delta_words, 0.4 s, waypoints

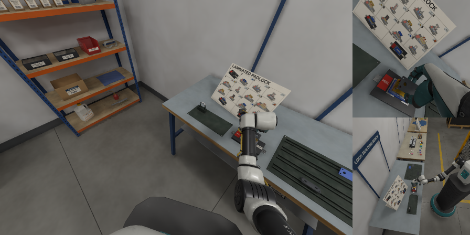R 436 603 450, 0 100 0, 70 0 71, 35, tips 14 22 124, 24 72 125, 6 72 125, -10 43 56, -22 42 51. Base. Camera 691, 0 73 69, 100 0 0

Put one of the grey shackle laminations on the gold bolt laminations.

R down 11 tipaway 0 close 15t503520495i499490498m500490497r500500500l501500500 B500500500
